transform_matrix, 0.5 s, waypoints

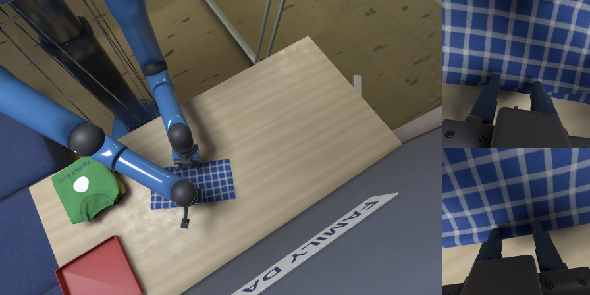R 594 73 30, 2 0 -100, 43 91 1, 46. L 473 133 34, 22 -10 -97, -42 -91 0, 46. Base. Camera 721 128 993, -25 15 -96, 54 84 0
right matrix: -0.905 0.425 0.020 0.594 0.425 0.905 -0.003 0.073 -0.019 0.005 -1.000 0.030; gripper: 0.046
left matrix: 0.878 -0.424 0.221 0.473 -0.412 -0.906 -0.101 0.133 0.243 -0.002 -0.970 0.034; gripper: 0.046
base: 0.000 0.000 0.000

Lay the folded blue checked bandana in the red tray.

right matrix: -0.905 0.425 0.029 0.601 0.424 0.905 -0.020 0.070 -0.035 -0.006 -0.999 0.014
left matrix: 0.872 -0.424 0.246 0.470 -0.408 -0.906 -0.118 0.134 0.272 0.002 -0.962 0.016
